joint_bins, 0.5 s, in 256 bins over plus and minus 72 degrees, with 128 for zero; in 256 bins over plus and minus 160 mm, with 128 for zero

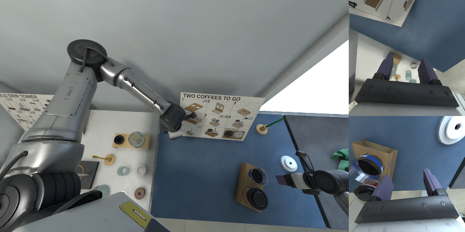R joints 60 70 -80 100 77 -74 -3, 460 -439 909, -1 1 -100, 56 -83 -1, 72. L joints 92 37 -112 130 78 -73 52, 363 126 978, 0 0 -100, -68 -74 0, 60. Torso joints 395. Base. Camera 213 31 1523, 38 22 -90, 51 -86 0

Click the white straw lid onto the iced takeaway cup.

136 103 129 67 136 127 113 196 128 128 128 128 128 128 128 162 128 128 128 128
